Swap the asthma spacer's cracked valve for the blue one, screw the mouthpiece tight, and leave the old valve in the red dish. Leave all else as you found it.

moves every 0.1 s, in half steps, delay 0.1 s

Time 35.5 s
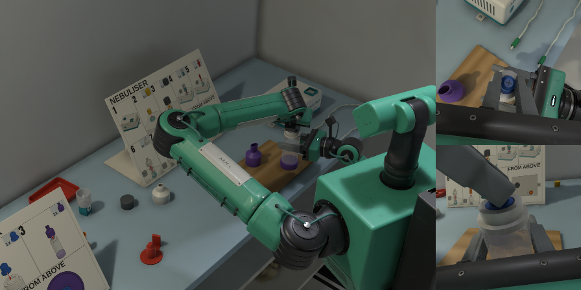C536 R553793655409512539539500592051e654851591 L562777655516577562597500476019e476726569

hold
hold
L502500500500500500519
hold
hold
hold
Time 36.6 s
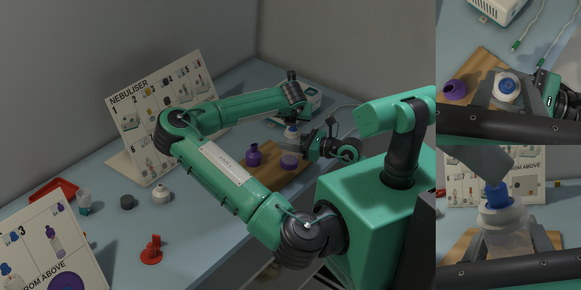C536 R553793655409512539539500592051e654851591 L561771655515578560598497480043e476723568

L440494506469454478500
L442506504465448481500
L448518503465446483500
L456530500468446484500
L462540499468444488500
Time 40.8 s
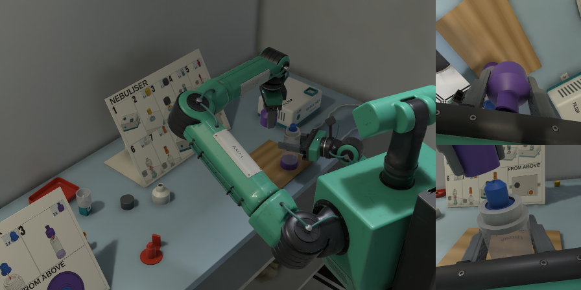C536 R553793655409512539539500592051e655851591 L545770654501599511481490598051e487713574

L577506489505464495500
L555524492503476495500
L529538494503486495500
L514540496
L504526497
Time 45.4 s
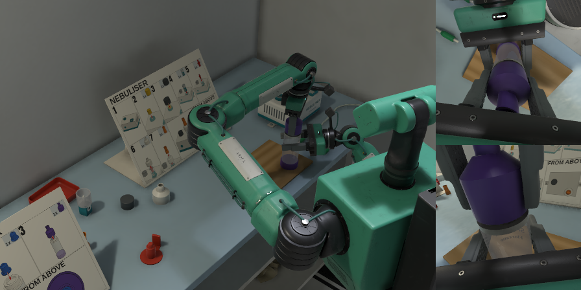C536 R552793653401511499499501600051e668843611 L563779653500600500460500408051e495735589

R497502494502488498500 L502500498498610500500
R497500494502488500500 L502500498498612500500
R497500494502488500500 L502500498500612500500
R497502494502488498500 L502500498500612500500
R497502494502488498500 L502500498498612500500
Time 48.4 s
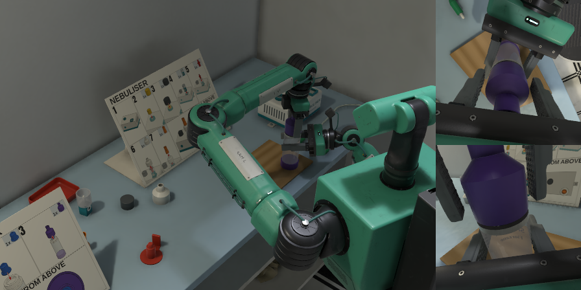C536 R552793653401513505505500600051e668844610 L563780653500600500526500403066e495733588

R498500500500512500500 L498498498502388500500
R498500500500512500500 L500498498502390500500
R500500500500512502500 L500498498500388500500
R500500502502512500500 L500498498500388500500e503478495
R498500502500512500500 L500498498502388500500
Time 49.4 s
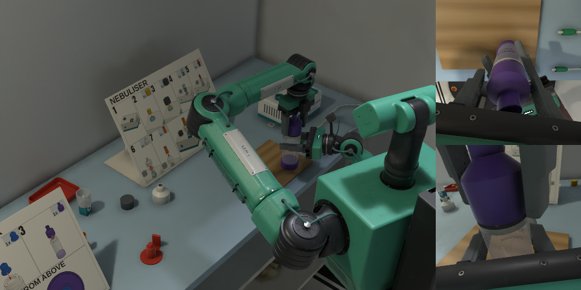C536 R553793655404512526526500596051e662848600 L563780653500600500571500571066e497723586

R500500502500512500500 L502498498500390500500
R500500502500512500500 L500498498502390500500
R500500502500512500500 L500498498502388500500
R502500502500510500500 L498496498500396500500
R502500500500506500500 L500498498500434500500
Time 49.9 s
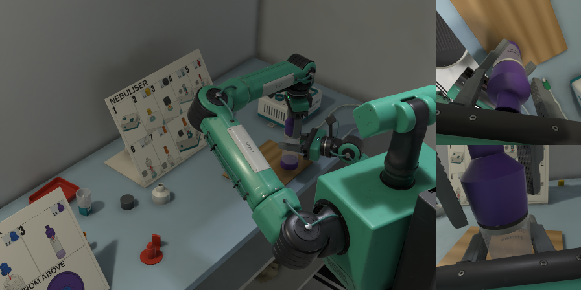C536 R553793655408512536537500593051e657850594 L562780653500600501474500597066e498717584

hold
R500500498
L500498498500500500476
hold
hold
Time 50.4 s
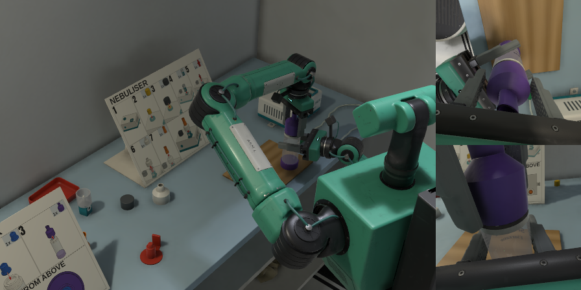C536 R553793656409512539539500592051e656851592 L563779653500600500447500585054e499715584

hold
L500498498500508500500
R499500496500496500500 L500498498500548500500
R499500496500492500500 L500498498498588500500
R499500496500488500500 L500498498498608500500
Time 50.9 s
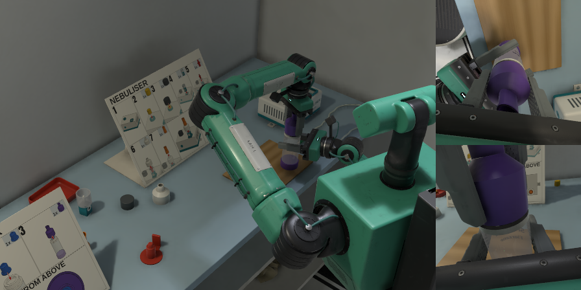C536 R553793656408512538538500592051e656850593 L563779653500600500461500592051e499716584

R499500496502488500500 L500500498500610500500e495522507
R497500496502488500500 L500500498500612500500
R497500494502488500500 L501500496498612502500
R499500494502488500500 L501500496498612502500
R499500496502488500500 L502500498498612500500
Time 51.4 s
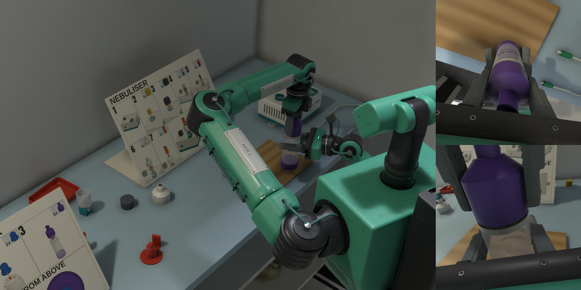C536 R553793655405512528528500596051e661849599 L562780653500600501558499581051e497722586

R497500496502488498500 L500500498498612500500
R497500496502488498500 L500500498498610500500
R497500494502488500500 L500500498498610502500
R497500496502488500500 L502500498498612502500
R499500494502488498500 L502500498498612500500
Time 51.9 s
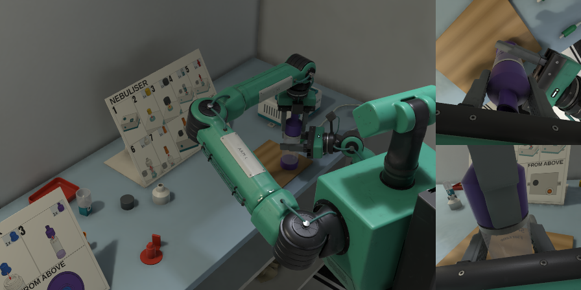C536 R552793654402512518518501598051e665846605 L562780653500600500600500491051e495729587

R497500496502488498500 L500500498500612500500
R497500496502488498500 L500500498500612500500
R499500494502488500500 L502500498500612502500e503510504
R499500494502488500500 L502500498498610502500
R499500496502488498500 L502500498500612500500
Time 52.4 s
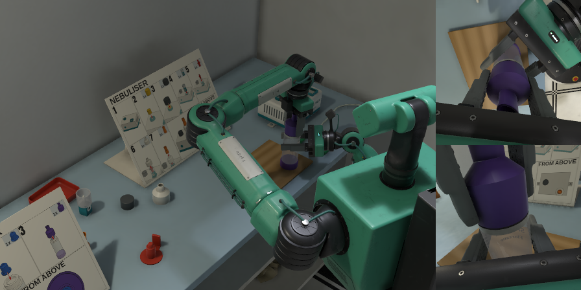C536 R552793653401511508508500600051e668844609 L562780653500600500541500409051e495733588

R497502496502488498500 L500500498500612500500
R497500494502488498500 L500500498500612500500
R497500496500488500500 L502500498500612500500
R499500496502488500500 L502500498500612500500
R499500496502488500500 L502500498500612500500
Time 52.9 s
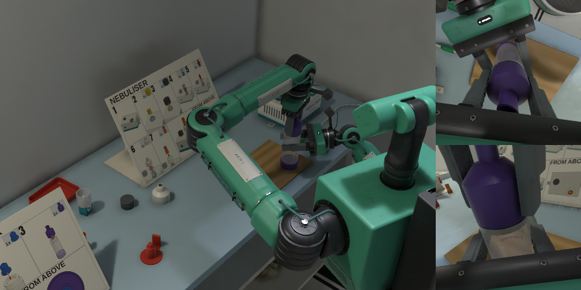C536 R552793652401512497497500600051e670842614 L562780653500600500442500419051e495737589

R497500496500486500500 L502500498500612500500
R499500496500488498500 L502500498498612500500
R499500496502488498500 L502500498498610500500
R499500496502488500500 L502500498500612500500
R499500494502488500500 L501500496500606500500
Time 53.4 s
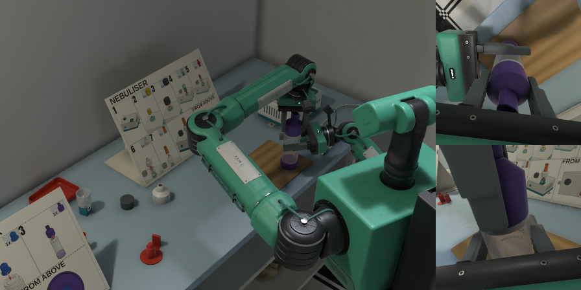C536 R552793652402512487487500599051e670840617 L562780653500600500400500509051e495740590

L502500498498566500500
L502498498498526500500
L501498496500508500500
hold
hold
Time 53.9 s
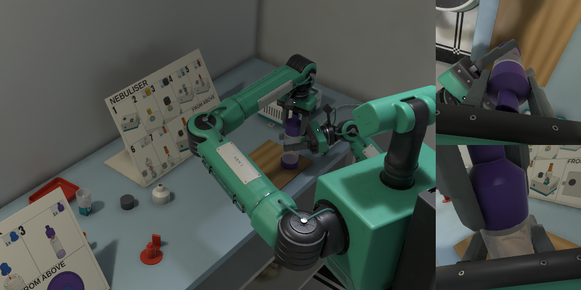C536 R553793652402512483483500599051e670839618 L562780653500600500416500555051e495741590

R497500496500494498540 L500500498500504500525
R497500496500494500540
R500500498500496500540
hold
hold
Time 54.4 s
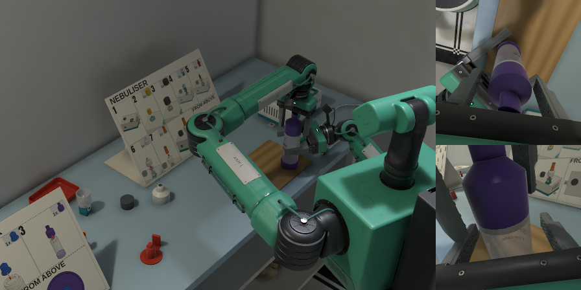C536 R552794651402512481481500598096e670839619 L562781653500600500417500556076e495741590

hold
R504496497 L499492496
R535490503 L500462498
R572482510 L500430498e510458499
R601476516 L501408492502500500500
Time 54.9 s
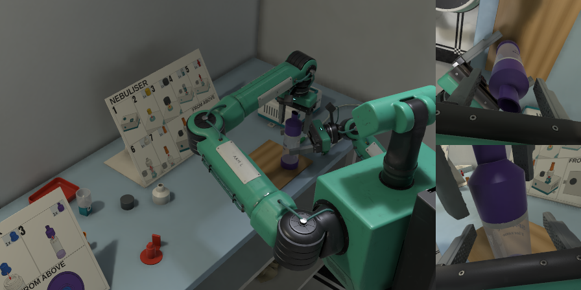C536 R558792652403512481481500598096e673839619 L562775653500600500417500556076e496740590

R609472517 L501402482508498499500
R593478513e561486491 L496422454520498497500
R566482509e541490490 L492448430532500498500
R531490504e520494495 L490470429532502498500
R508496499e504498499 L494480444524502497500
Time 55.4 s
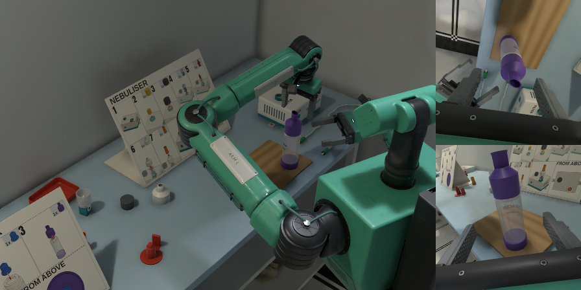C536 R581787657402512481481500598096e690835617 L562756643501598518417491555076e489728582

Re498500502 L498492470512500498500
hold
hold
hold
hold
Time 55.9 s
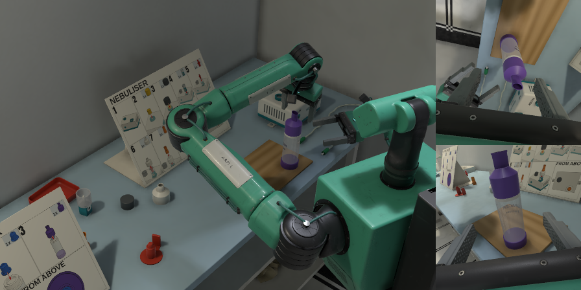C536 R582787657403512481481500598096e691834617 L561754638502597526417487554076e483727577

hold
L497498496
hold
L497498496
hold
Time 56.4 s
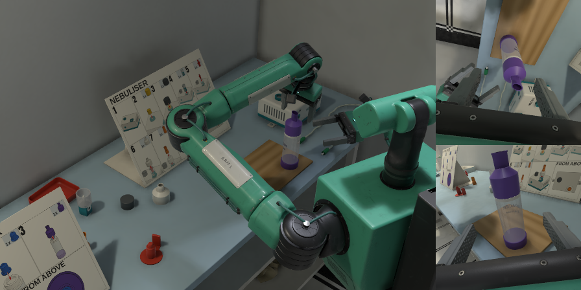C536 R581787657403512481481500598096e691834617 L561754637502597526417487554076e483727577

hold
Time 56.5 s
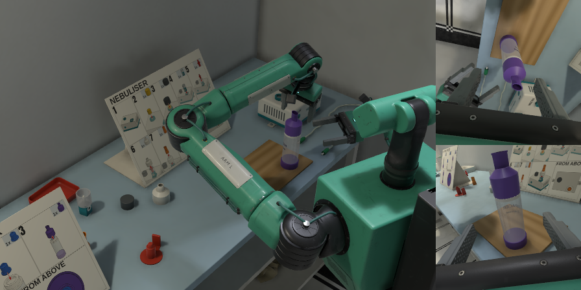C536 R581787657403512481481500598096e691834617 L561754637502597526417487554076e483727577

hold
hold
hold
L499498496
done
